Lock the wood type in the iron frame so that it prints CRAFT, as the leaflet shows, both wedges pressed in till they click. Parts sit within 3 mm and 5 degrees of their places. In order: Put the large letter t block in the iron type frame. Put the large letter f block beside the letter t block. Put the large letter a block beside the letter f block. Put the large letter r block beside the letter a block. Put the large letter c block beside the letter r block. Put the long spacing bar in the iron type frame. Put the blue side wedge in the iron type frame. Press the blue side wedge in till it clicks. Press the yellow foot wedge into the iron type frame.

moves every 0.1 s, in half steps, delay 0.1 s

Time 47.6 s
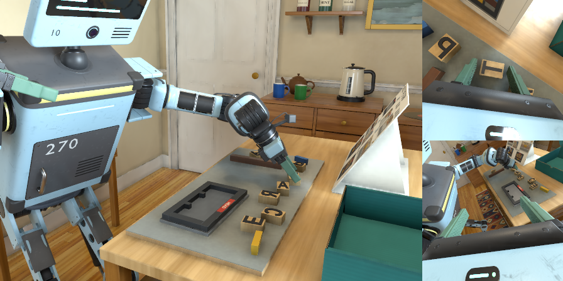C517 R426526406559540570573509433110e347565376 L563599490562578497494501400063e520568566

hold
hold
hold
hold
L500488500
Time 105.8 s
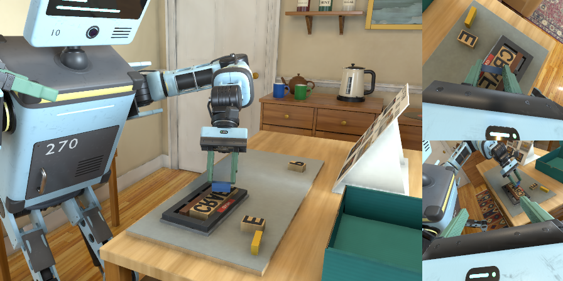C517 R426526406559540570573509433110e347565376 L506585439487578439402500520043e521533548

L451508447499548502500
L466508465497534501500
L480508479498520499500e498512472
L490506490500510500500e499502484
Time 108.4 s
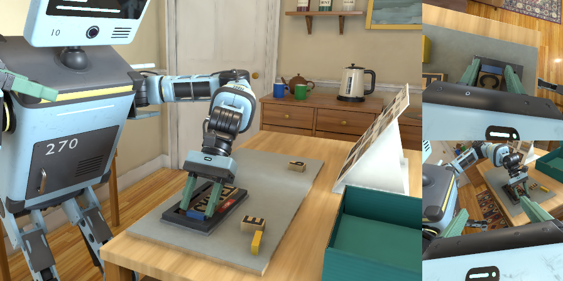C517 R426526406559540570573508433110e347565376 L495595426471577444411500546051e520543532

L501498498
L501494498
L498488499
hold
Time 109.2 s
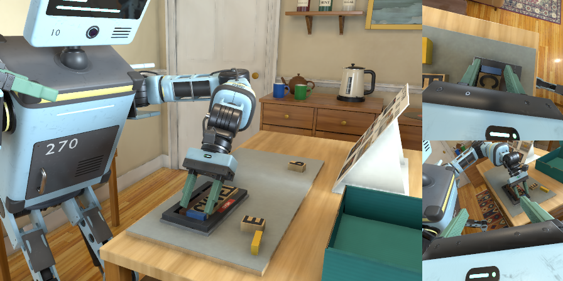C517 R426526406559540570573509433110e347565376 L495593425471577444411500546044e520542532

L501506498
L500512500
L500516500
L500518500
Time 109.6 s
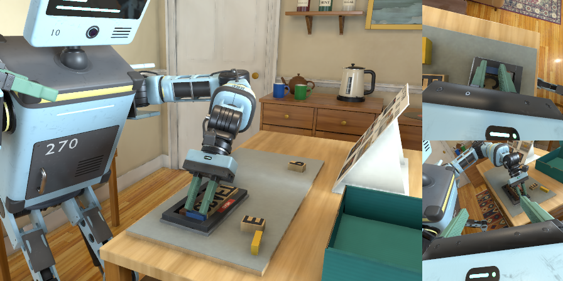C517 R426526406559540570573508433110e347565376 L495594425471577443411501546026e520543532

L500524500
L500528500
L500528500
hold
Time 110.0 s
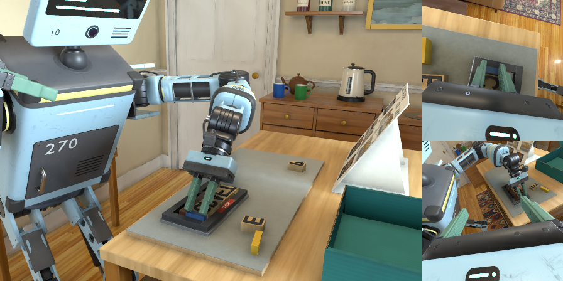C517 R426526407559540570573508433110e347565376 L495594425471576442411501546026e520543532

hold
L500512500
L500498500506500499525
L500494500
Le498488499
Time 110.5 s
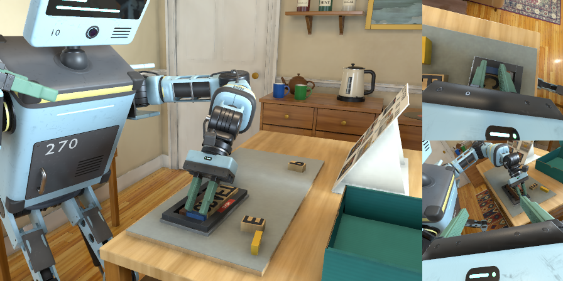C517 R426526406559540570573509433110e347565376 L495594425471577444411500546033e520543531

hold
hold
L500504500
L500508500
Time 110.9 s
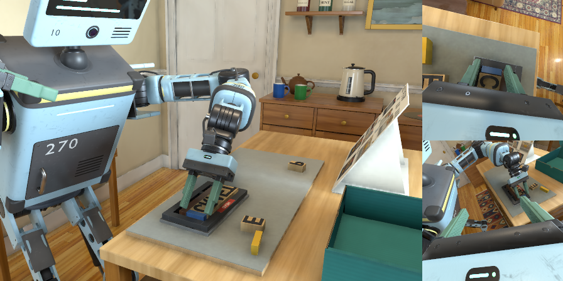C517 R426526406559540570573508433110e347565376 L495594425471578444411500546051e519542531

hold
hold
L500500500500500500481
hold
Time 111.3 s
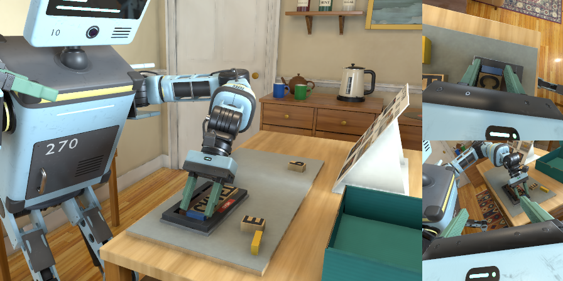C517 R426526406559540570573508433110e347565376 L495595425471578444411500546050e519542531

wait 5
L503498499
hold
hold
hold
L503498499498500499510
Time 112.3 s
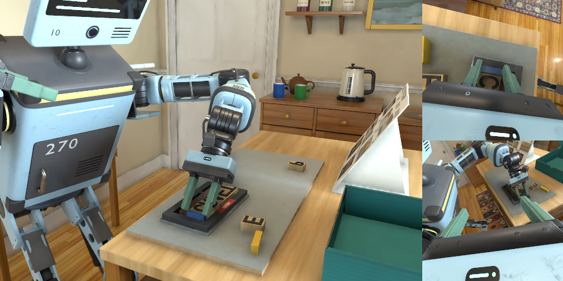C517 R426526406559540570573508433110e347565376 L495595425471578444411500546043e519542531

hold
L500498500500500500500
hold
hold
hold
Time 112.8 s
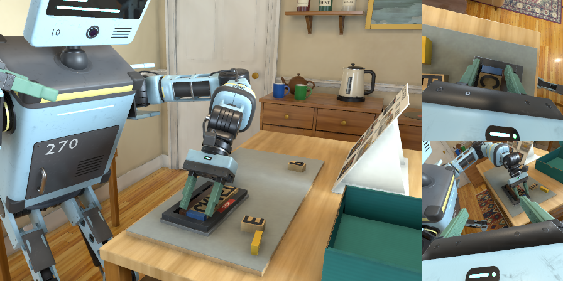C517 R426526406559540570573508433110e347565376 L495594425471577444411500546053e520542531

L500488500
L500476500500500500519
L503464499500498500500
L505460496500492500500
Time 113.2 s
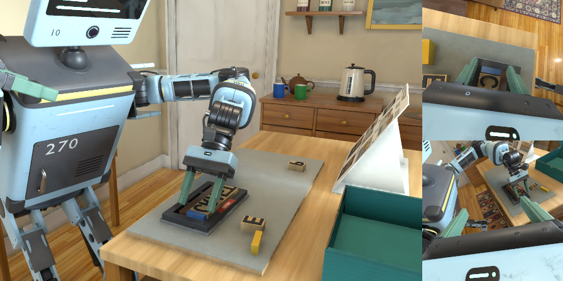C517 R426526406559540570573509433110e347565376 L495590425471577444411500546072e519540532

L513470492500480500500
L521488488500468500500
L529498483498454499500
L536498479498444499500e483444486
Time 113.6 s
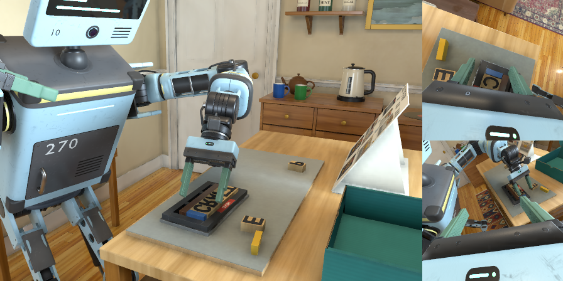C517 R426526406559540570573509433110e347565376 L499586422485577438403500524072e518533531

L538498477498440499500
L539500478498440499500
L539502478498440499500
L541500480498438499500
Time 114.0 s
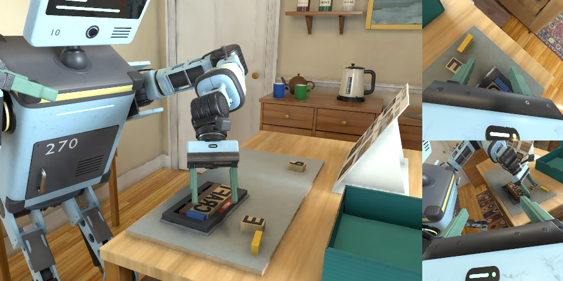C517 R426526406559540570573508433110e347565376 L507585418513577437402500480072e513523525

L538500480498438499500
L536500479498438499500
L538502480498438499500e464494436
L537504482498438499500
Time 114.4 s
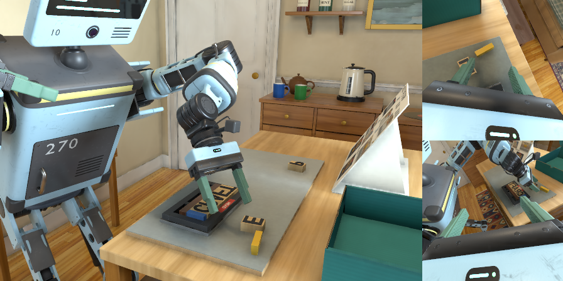C517 R426526406559540570573508433110e347565376 L516586413540576449422500438072e507522513

L537504482499440497500
L534506482499442497500
L529508483498448499500
L524510487498456499500
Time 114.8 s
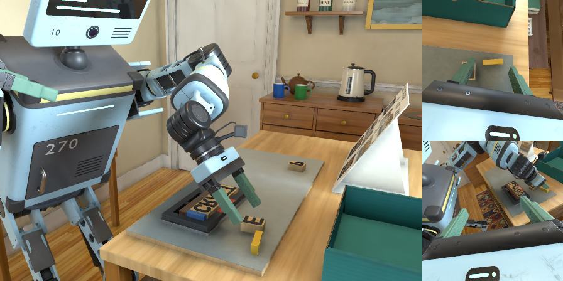C517 R426526406559540570573509433110e347565376 L523587409559575471455500411072e498525499

L517512493499468497500
L511512495501482498500
L506508499500492500500
hold
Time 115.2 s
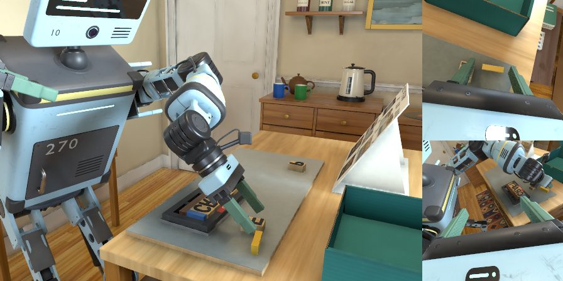C517 R426526406559540570573509433110e347565376 L526589408563575481471500404072e493530493

L500500500
hold
L501502498500500500497
L506514492500498500500
L510526485499496502500
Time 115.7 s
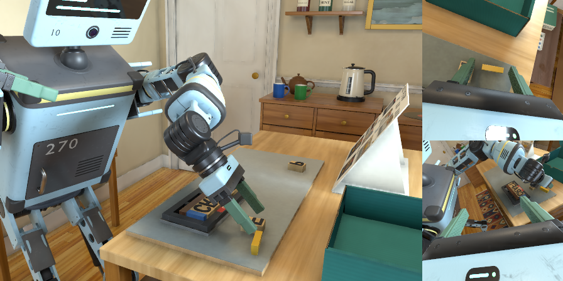C517 R426526406559540570573508433110e347565376 L526590408563575481471500404069e493531492

L506534487
L501532496
L500524500498500499500
L500516500
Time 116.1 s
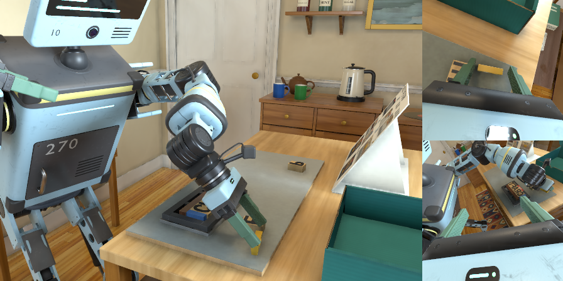C517 R426526406559540570573509433110e347565376 L527597406563575482473499404069e492536490

L500508500
hold
hold
L500500500500500500475
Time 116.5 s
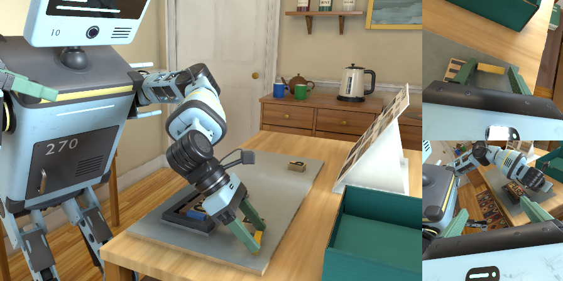C517 R426526406559540570573508433110e347565376 L527598406563575481473499404069e492536490

hold
L500500500
hold
hold
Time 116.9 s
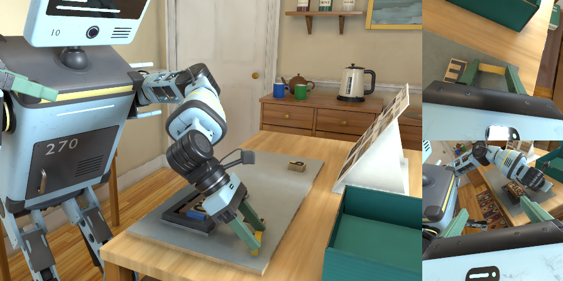C517 R426526406559540570573509433110e347565376 L527598406563575481473499404055e492536490

hold
L500488500
L499474502
L497462505
L492458512
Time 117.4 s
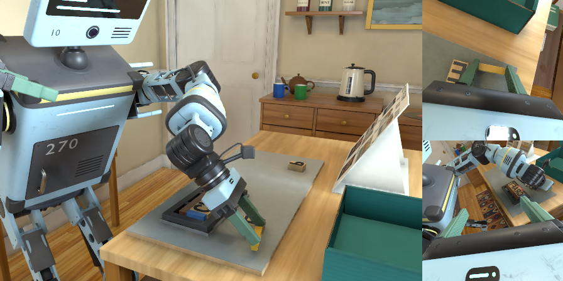C517 R426526406559540570573509433110e347565376 L527593406563575481473499404055e493533491

L481456528500504500500e512448528
L467462548500506500500
L453468567502508501500
L443476580502510501500
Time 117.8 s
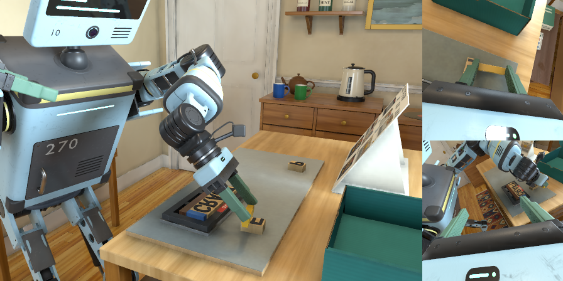C517 R426526406559540570573509433110e347565376 L520585416562575478468499405055e497521500

L436488585503512499500
L435500587503512499500
L437506588502510501500
L436510585502510501500e525490549
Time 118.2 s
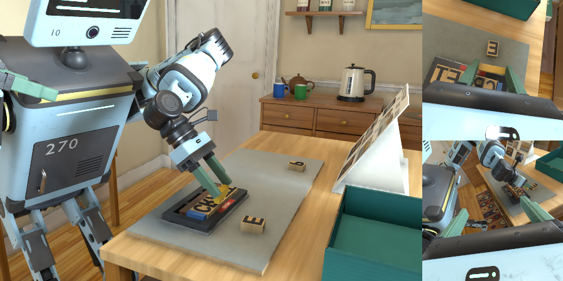C517 R426526406559540570573509433110e347565376 L506584435561575473460499408055e502513513

L443512575502510501500e521502536
L453516565500508500500e513500526
L467518545500506500500
L479520527
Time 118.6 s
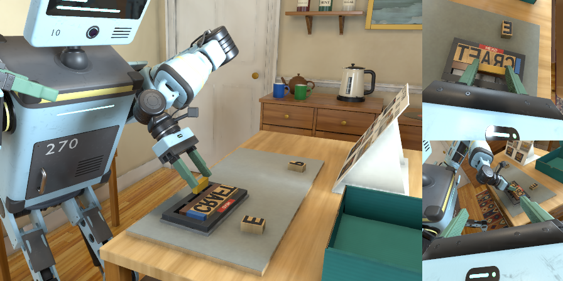C517 R426526406559540570573508433110e347565376 L496587448559575469454500411055e506512520

L489514512
hold
hold
hold
L497506501500502500500
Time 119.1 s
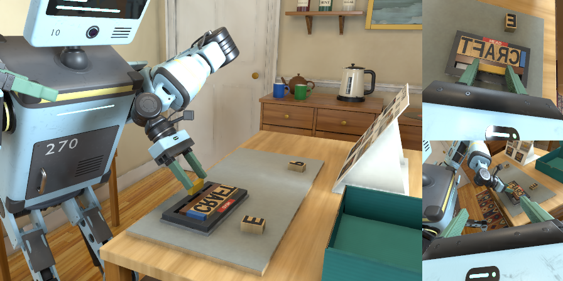C517 R426526406559540570573509433110e347565376 L494588450559575469454500411055e506513519

L497510501
L498512499
L500514500
L503518499
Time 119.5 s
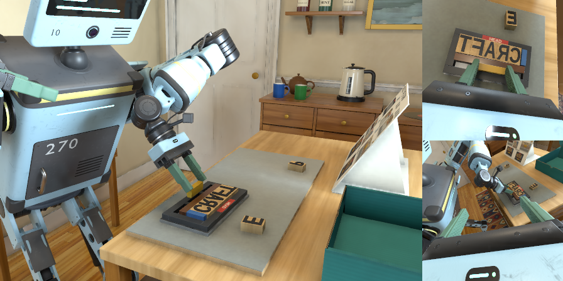C517 R426526406559540570573509433110e347565376 L494591450558575469453500412055e506515518

L501518498
L500518500
L500520500499500502500
hold
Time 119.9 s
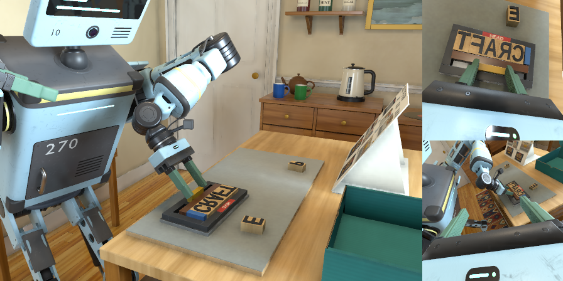C517 R426526406559540570573508433110e347565376 L494595450558575469453500412055e507517517

L500504500
hold
hold
L498508499
L498516499
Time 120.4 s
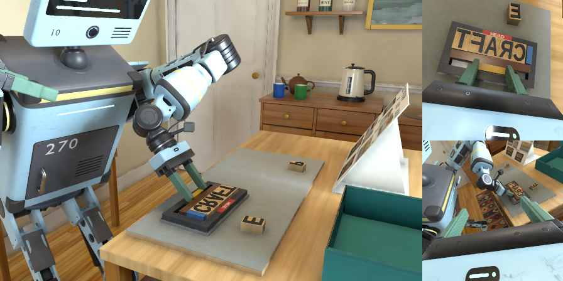C517 R426526406559540570573508433110e347565376 L494596450558575469453499412055e507518517

L498520499e498506492
L498526499
L498526499
hold
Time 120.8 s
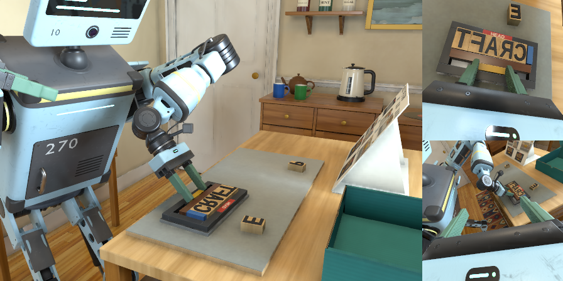C517 R426526406559540570573508433110e347565376 L494597450560573468454499411055e507518516

L498524499
hold
L498522499
L498512499
L498500499
L498498499
hold
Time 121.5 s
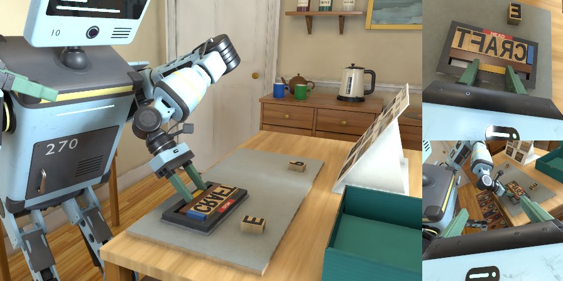C517 R426526406559540570573509433110e347565376 L494597450558575469453499411055e507518517

hold
hold
hold
L498498499500502500510
L498498499500502500509
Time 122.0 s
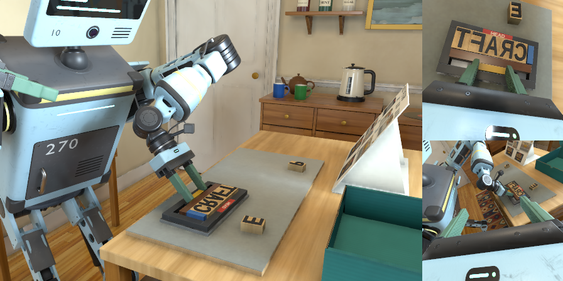C517 R426526406559540570573508433110e347565376 L494597450558575468453499412056e507518517

hold
L500500500502500501500
hold
hold
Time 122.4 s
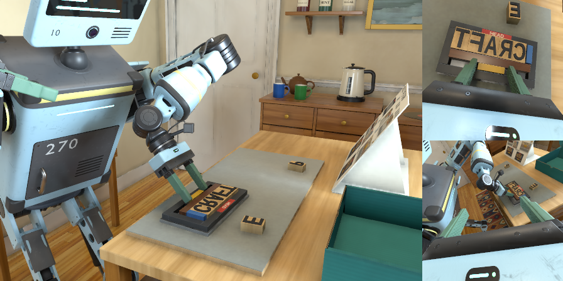C517 R426526406559540570573508433110e347565376 L494596450558575469453500412064e507518517

hold
L500488500
L499474502500500500540
L495452504500500500540e491468516
L488434506500500500540e485456521
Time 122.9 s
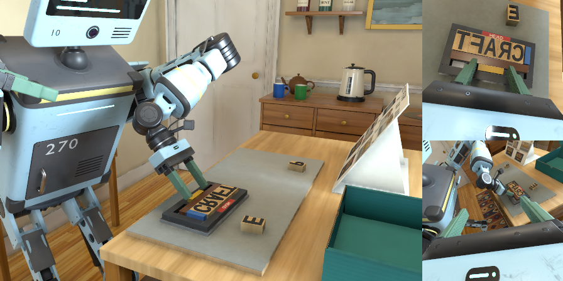C517 R426526406559540570573509433110e347565376 L494592450558575469453500412072e506514519

L476420513500500500531e492466526
L466416518e499480523
L467434516e502496511
L474460513e503506502
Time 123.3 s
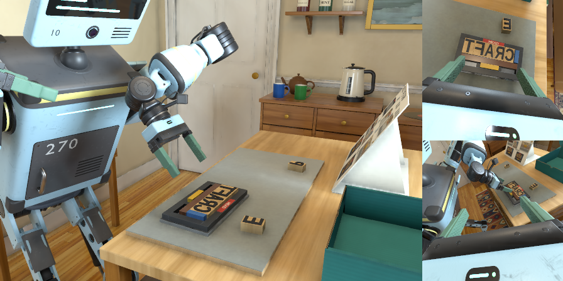C517 R426526406559540570573508433110e347565376 L488575453558575468452499412110e506509524

L485482507e501506498
Le499502497
L500500500
hold
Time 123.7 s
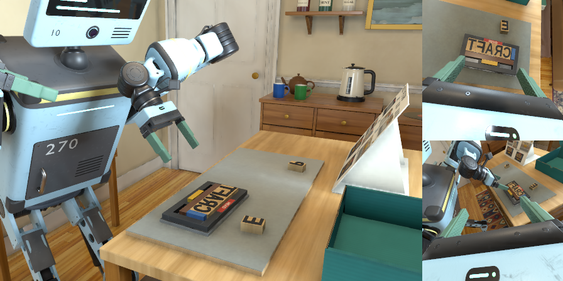C517 R426526406559540570573509433110e347565376 L485571454558575468453499412110e506510524

hold
hold
hold
hold
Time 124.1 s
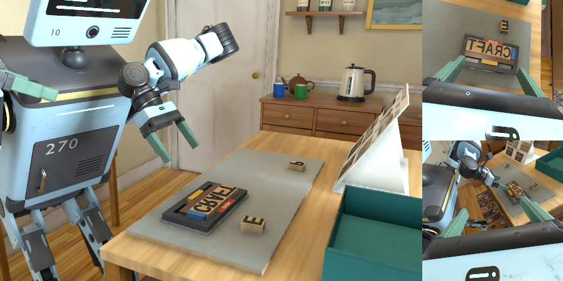C517 R426526406559540570573508433110e347565376 L485571454558575468453499412110e506510524

hold
hold
hold
hold
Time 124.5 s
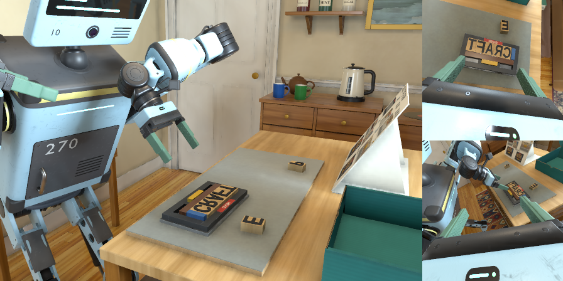C517 R426526406559540570573509433110e347565376 L485571454558575468453499412110e506510524

done
